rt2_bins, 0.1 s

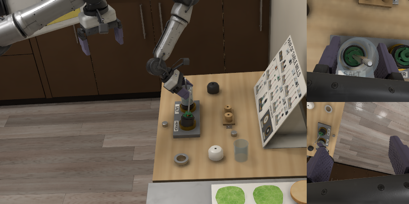R 524 34 1463, 0 0 -100, 0 -100 0, 94. L 204 459 951, 41 58 -71, 81 -58 0, 55. Base. Camera 1762 -337 2127, -76 31 -57, 44 89 -11

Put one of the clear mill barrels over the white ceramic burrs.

0 128 128 128 128 128 128 0 128 127 127 128 128 128 132 128 128 128
